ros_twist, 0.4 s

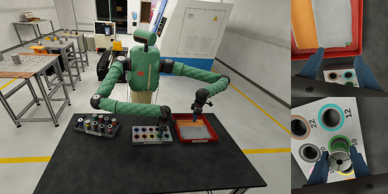R 725 120 931, 0 -1 -100, 100 1 0, 37. L 687 368 1057, 1 0 -100, 97 -26 1, 56. Base. Camera 1454 -87 1747, -83 8 -56, 4 100 7

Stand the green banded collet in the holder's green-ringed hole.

right_twist: {linear: {x: -0.001, y: -0.001, z: -0.013}, angular: {x: 0.00, y: 0.00, z: 0.00}}
right_gripper: {position: 0.000}
left_twist: {linear: {x: 0.000, y: 0.000, z: 0.000}, angular: {x: 0.00, y: 0.00, z: 0.00}}
left_gripper: {position: 0.056}
cmd_vel: {linear: {x: 0.000, y: 0.000}, angular: {z: 0.000}}
